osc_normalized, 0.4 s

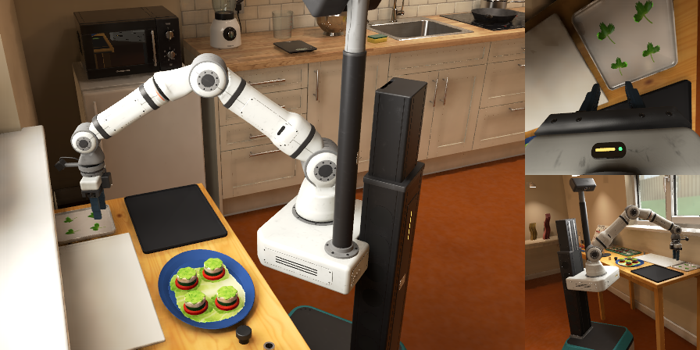R 580 368 75, -1 -1 -100, 56 -83 0, 46. Base. Camera -535 1289 870, 47 -76 -45, -85 -52 -1

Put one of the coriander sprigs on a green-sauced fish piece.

[0.146, -0.003, -0.129, -0.006, 0.001, 0.108, 0.17, 0.000, 0.000, 0.000]
